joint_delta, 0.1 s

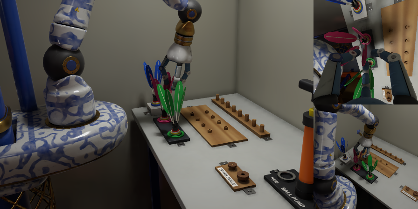R joints -15 19 -18 116 22 58 34, 416 51 159, -16 23 -96, 61 -74 -28, 30, tips 0 -24 147, 20 11 146, -20 11 146. Torso joints 533. Base. Camera -19 -911 475, 34 88 -35, 92 -38 -6

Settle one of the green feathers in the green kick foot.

R503481493474484542512499t500500500i500500500m500500500 B500500500
